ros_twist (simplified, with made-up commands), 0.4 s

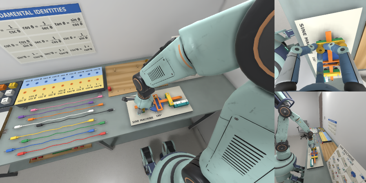R 289 103 68, 0 0 -100, 77 -63 0, 18, tips 0 -17 146, 15 9 146, -15 8 146. Base. Camera 45 193 635, 53 -13 -84, -24 -97 0

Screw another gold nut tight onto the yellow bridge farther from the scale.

twist: {linear: {x: 0.001, y: 0.000, z: 0.000}, angular: {x: 0.01, y: 0.01, z: -2.23}}
gripper: {position: 0.004}
thumb: {thumb_x: 0.000, thumb_y: 0.000, thumb_z: 0.000}
index: {index_x: 0.000, index_y: 0.000, index_z: 0.000}
middle: {middle_x: 0.000, middle_y: 0.000, middle_z: 0.000}
cmd_vel: {linear: {x: 0.000, y: 0.000}, angular: {z: 0.000}}
